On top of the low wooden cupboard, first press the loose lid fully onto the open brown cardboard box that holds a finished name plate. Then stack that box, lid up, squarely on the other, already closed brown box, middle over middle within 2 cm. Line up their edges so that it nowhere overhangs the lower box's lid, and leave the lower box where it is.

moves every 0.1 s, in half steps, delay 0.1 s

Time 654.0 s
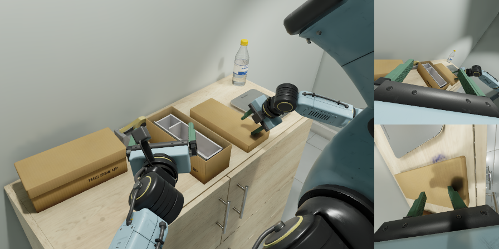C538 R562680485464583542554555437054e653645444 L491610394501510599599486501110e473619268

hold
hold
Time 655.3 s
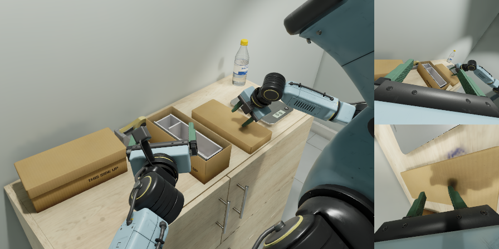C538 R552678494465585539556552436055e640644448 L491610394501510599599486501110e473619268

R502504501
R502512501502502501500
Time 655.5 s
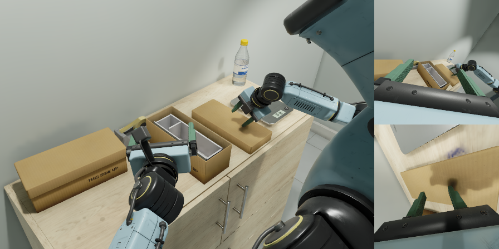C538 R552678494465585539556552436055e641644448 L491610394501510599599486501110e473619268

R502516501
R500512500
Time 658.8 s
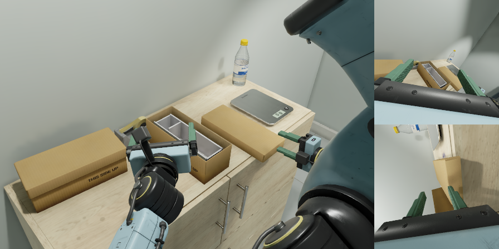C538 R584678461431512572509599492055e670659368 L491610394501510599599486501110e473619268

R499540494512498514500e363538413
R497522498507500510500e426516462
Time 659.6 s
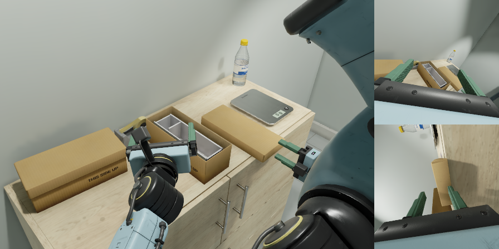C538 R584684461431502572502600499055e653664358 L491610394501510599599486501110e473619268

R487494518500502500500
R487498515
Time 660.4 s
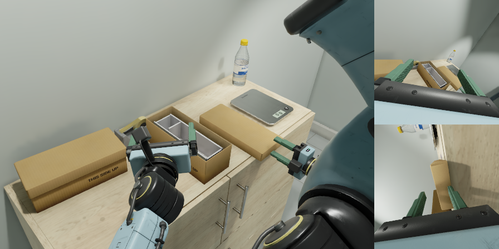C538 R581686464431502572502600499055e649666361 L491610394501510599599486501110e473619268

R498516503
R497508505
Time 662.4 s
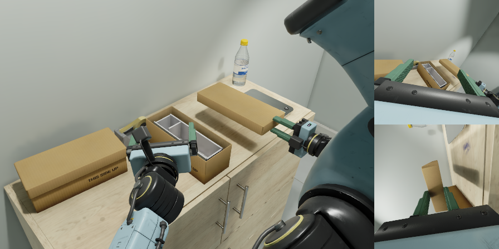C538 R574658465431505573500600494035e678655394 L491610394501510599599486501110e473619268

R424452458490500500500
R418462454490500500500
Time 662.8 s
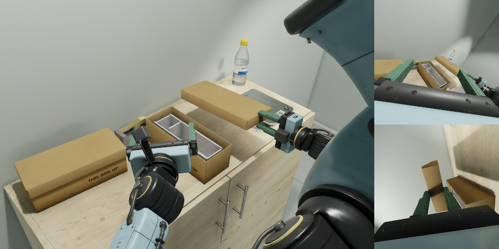C538 R557649456432510573499599486035e664663404 L491610394501510599599486501110e473619268

R414466451489502502500
R414468451490500503500
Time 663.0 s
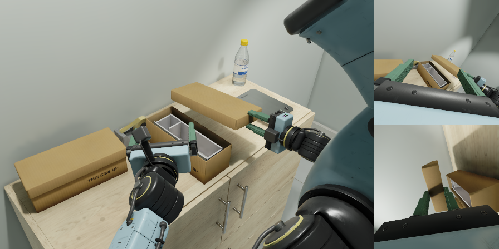C538 R547645451433513573499598481035e651668403 L491610394501510599599486501110e473619268

R420480458490500503500
R428492463492500501500
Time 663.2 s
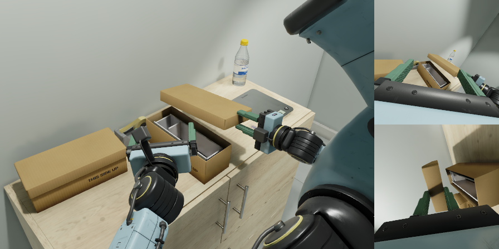C538 R539643446433515573498597477035e639672401 L491610394501510599599486501110e473619268

R438500470492500501500
R450504477493500503500
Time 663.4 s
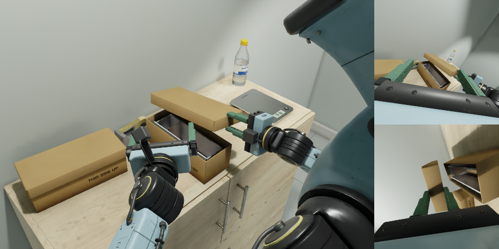C538 R532643443433517572497597474035e631673399 L491610394501510599599486501110e473619268

R473504486
hold
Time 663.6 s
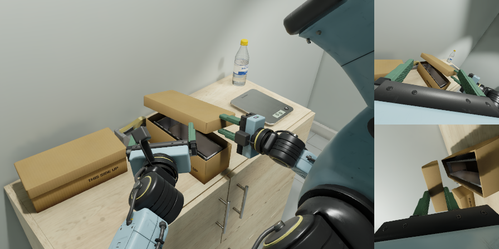C538 R528643441433518572497596473035e627673397 L491610394501510599599486501110e473619268

R502500501500500500500
hold
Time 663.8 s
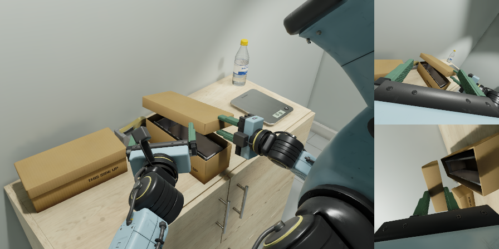C538 R528643441433518572497596473035e627673397 L491610394501510599599486501110e473619268

R499502502
R499516504500502500500
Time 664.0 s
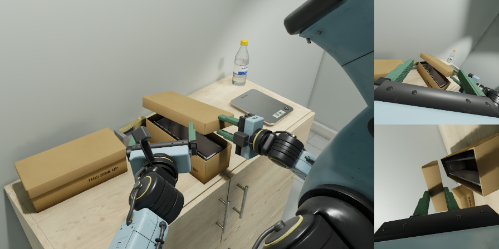C538 R528644441433518572497596473035e627673397 L491610394501510599599486501110e473619268

R497532508500504500500
R498540506
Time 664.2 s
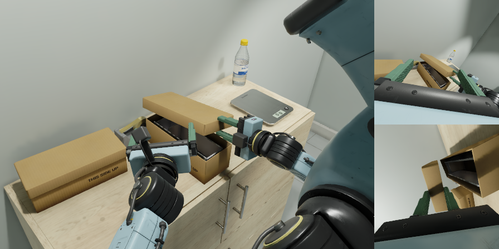C538 R528647442434518573497596472035e628673396 L491610394501510599599486501110e473619268

R499536502
R504522498500496500500
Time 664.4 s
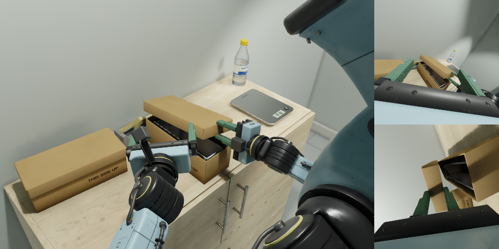C538 R528651442434518573496596473035e630673395 L491610394501510599599486501110e473619268

R506508495500494500500
R505504493503494495500
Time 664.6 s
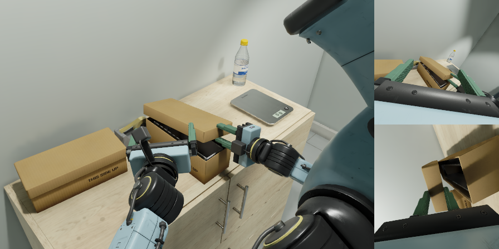C538 R528652442433518572497596472035e632673396 L491610394501510599599486501110e473619268

R502510494509494491500
R502512494514494488500
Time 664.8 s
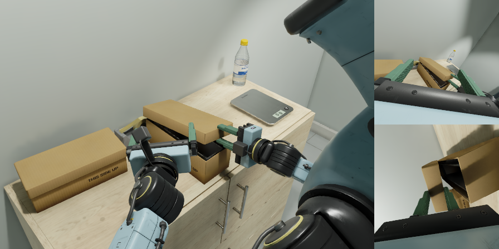C538 R529653441432519571501597475035e633673397 L491610394501510599599486501110e473619268

R502514494516496487500
R502516494516496487500e513496516
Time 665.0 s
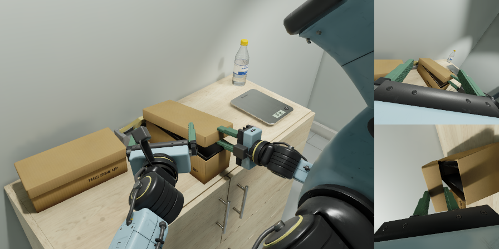C538 R529654440432518571506598481035e635673398 L491610394501510599599486501110e473619268

R503516492513496489500
R506512492509498494500
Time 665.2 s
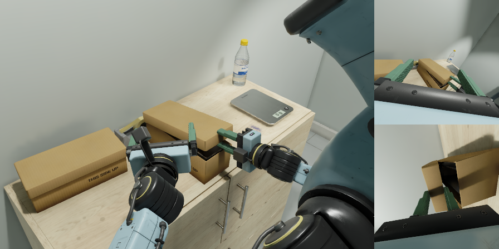C538 R529656440431517571510598485035e636673399 L491610394501510599599486501110e473619268

R508512489506500499500
R507516490507500505500
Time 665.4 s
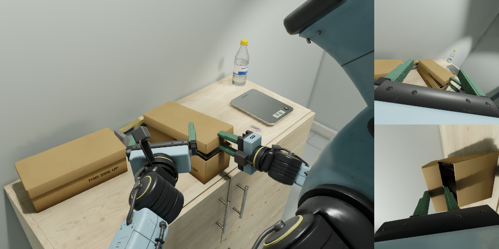C538 R530657438431516571511599488035e638672398 L491610394501510599599486501110e473619268

R507522493505500506500
R506526495507500507500
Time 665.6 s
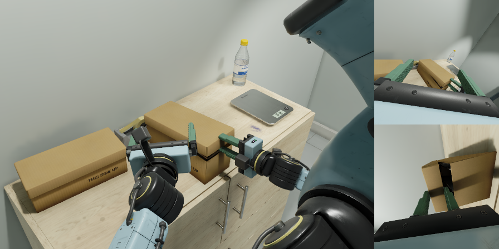C538 R531659438431512571508599491035e640672397 L491610394501510599599486501110e473619268

R506528495507500507500
R505518496
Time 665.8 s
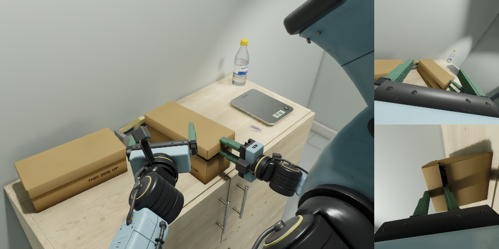C538 R531662437430508571505600494035e642672395 L491610394501510599599486501110e473619268

hold
R500502500
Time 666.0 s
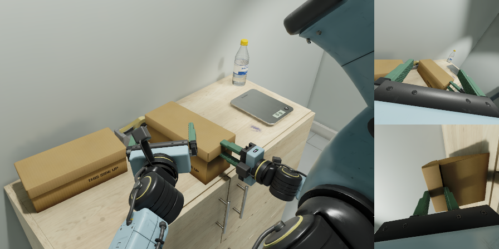C538 R531663437430508571505600494035e643672394 L491610394501510599599486501110e473619268

hold
hold
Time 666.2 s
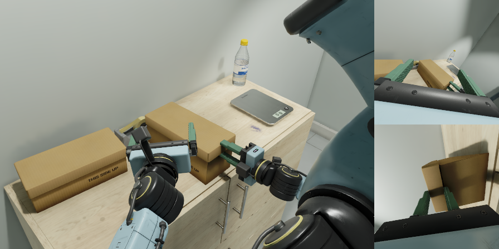C538 R531663437431508571505600494035e643672394 L491610394501510599599486501110e473619268

R501502498502500501500
R501506498503500502500
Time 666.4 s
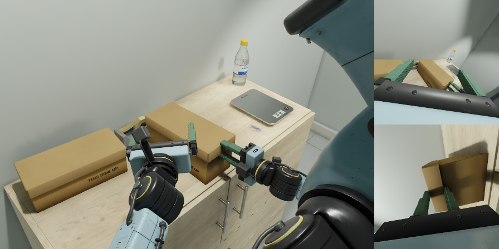C538 R531663437431508572505600494035e643672394 L491610394501510599599486501110e473619268

R501510498503500502500
R501510498502500504500
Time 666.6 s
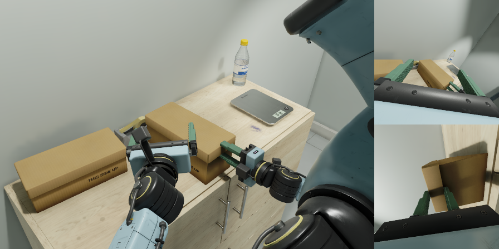C538 R532665437430506572504600496035e643672394 L491610394501510599599486501110e473619268

R500510497502500504500
R500510497
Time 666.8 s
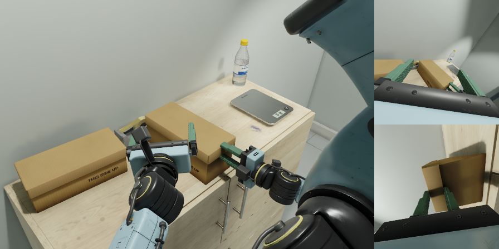C538 R532666436430504572503600497035e643672393 L491610394501510599599486501110e473619268

R501510498502500501500
R500510500
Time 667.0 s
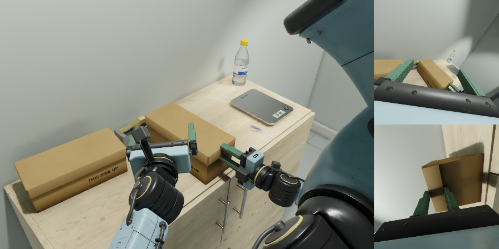C538 R532667436431504572502600497035e644672392 L491610394501510599599486501110e473619268

R500510500502498501500
R500510500
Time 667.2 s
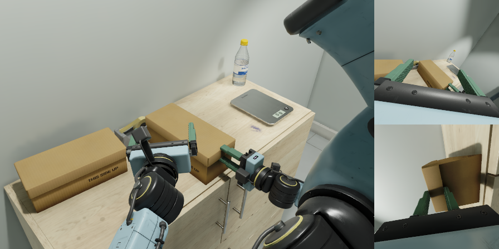C538 R532668436430503572502600498035e644672393 L491610394501510599599486501110e473619268

R500510500502500501500
R500510500
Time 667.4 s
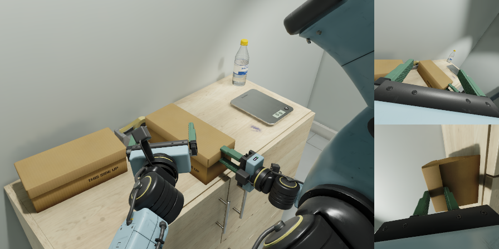C538 R532669436430502571502600498035e644672392 L491610394501510599599486501110e473619268

R500510500500500503500
R500510500
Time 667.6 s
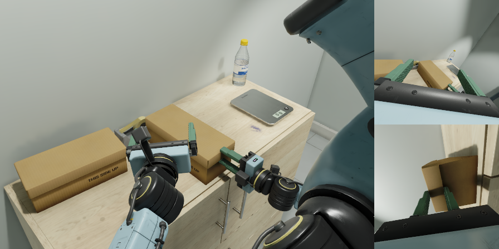C538 R532670436430502572501600498035e644672392 L491610394501510599599486501110e473619268

R500512500502500501500
R500510500
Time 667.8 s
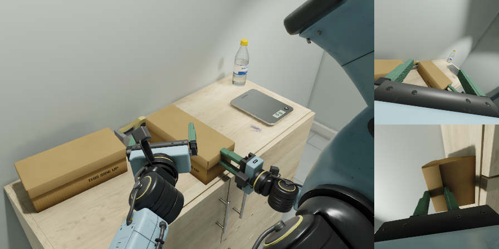C538 R532671436430501572501600499035e644672392 L491610394501510599599486501110e473619268

R500506500
hold
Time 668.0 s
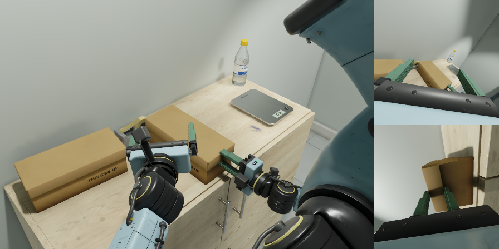C538 R532672436430501572500600499035e644672392 L491610394501510599599486501110e473619268

hold
R500502500500500500515
hold
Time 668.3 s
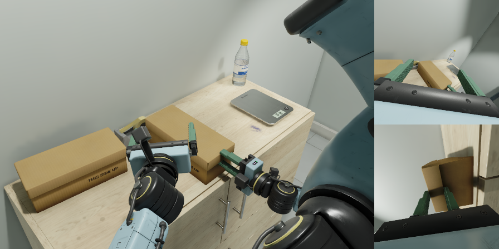C538 R532672436430500572500600500036e644672392 L491610394501510599599486501110e473619268

hold
hold
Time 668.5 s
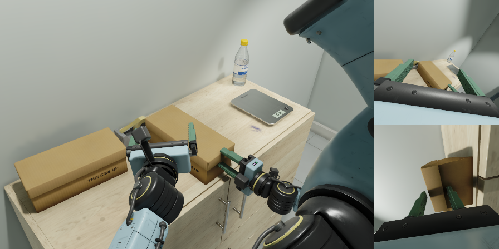C538 R532672436430500571500600500050e644672392 L491610394501510599599486501110e473619268

R507496493498500499500
R519492479497500498500
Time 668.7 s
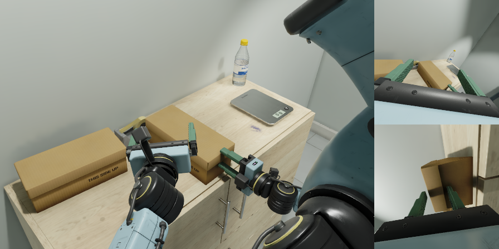C538 R532672436430501571501600499050e645672392 L491610394501510599599486501110e473619268

R521472478493500493500
R507442493486498482500e499500509
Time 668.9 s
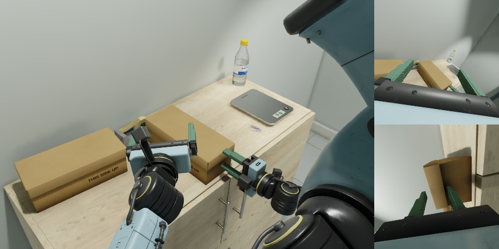C538 R535669433430504571503600497050e647671390 L491610394501510599599486501110e473619268

R490426510480496476460e468504541
R478432521480492473460e441506559
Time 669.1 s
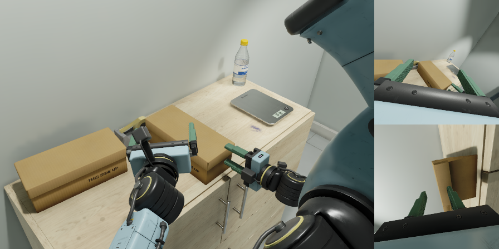C538 R534661434430515570511599489050e644672394 L491610394501510599599486501110e473619268

R466454530478492472460e423504563
R457480540478492472465
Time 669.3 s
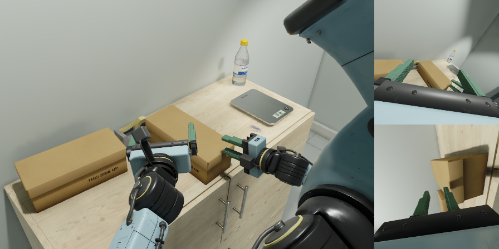C538 R531656438430528566521596482021e636672401 L491610394501510599599486501110e473619268

R451498548477494474500
R449504552477494474500
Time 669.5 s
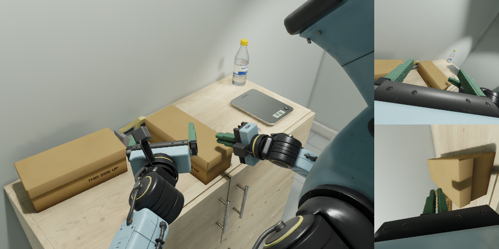C538 R525656443432540562531592475000e627671408 L491610394501510599599486501110e473619268

R450504553477494474500
R450502553477494474500
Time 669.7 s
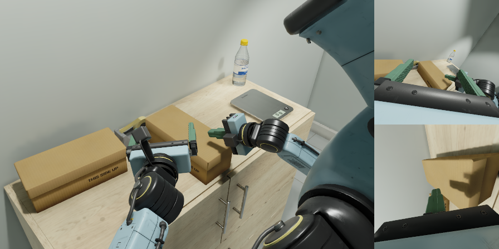C538 R521656447434548558538587470000e622670411 L491610394501510599599486501110e473619268

R451502551477494474500
R451502551479494475500
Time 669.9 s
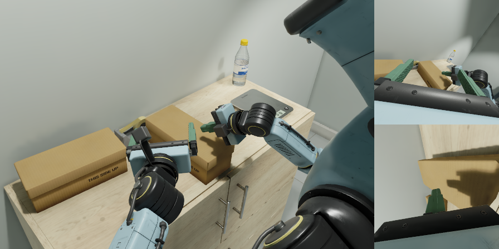C538 R514657454439562550549578462000e608664420 L491610394501510599599486501110e473619268

R458508546480496476500
R465518539482496480500
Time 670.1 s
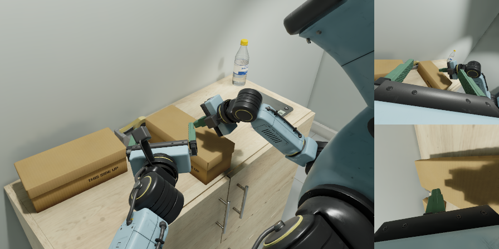C538 R509657459444571543557571457000e600659425 L491610394501510599599486501110e473619268

R472526529486498485500
R479530522491498489500
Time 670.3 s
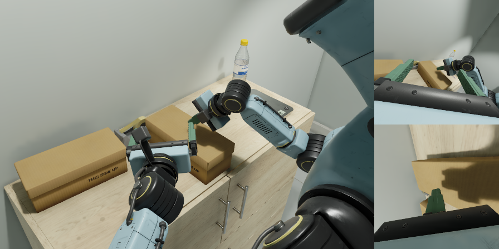C538 R506660462448576539561565454000e596656427 L491610394501510599599486501110e473619268

R487524515495498494500
hold
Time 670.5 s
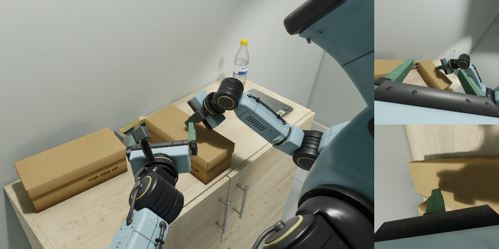C538 R504663464450579536563562453000e595655428 L491610394501510599599486501110e473619268

R500502500500500500500
hold
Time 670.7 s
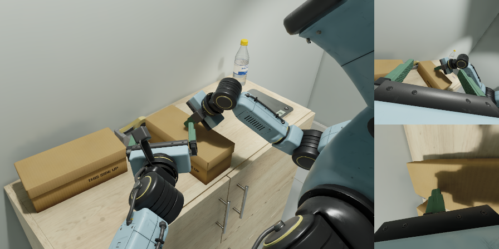C538 R504663464450579536563561453000e595655428 L491610394501510599599486501110e473619268

R500500500
R500502500
R500508500
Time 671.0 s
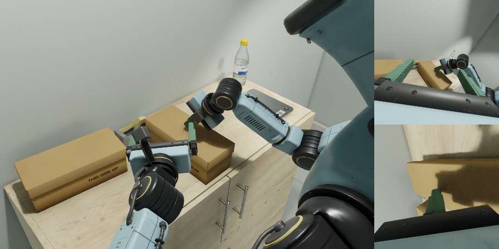C538 R504663464450579536564561453000e595655427 L491610394501510599599486501110e473619268

R500514500
R500516500
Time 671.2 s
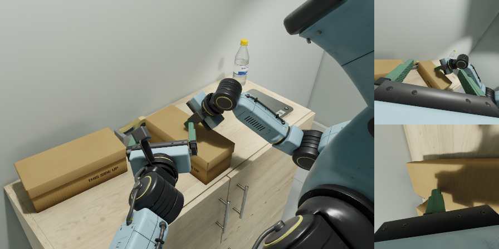C538 R504664464450579536563562453000e595655427 L491610394501510599599486501110e473619268

R500514500
R500514500
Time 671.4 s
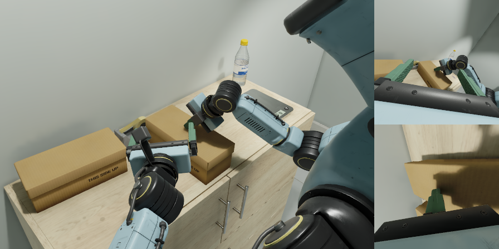C538 R504666464450579536564561453000e596656427 L491610394501510599599486501110e473619268

R500514500
R502516501
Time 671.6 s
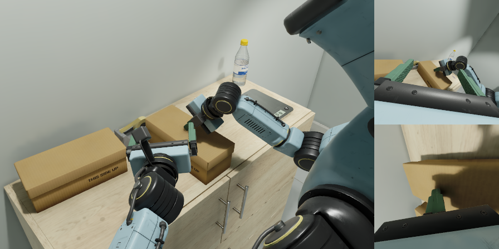C538 R504667464450578537563562453000e596656427 L491610394501510599599486501110e473619268

R502520501
R502522501
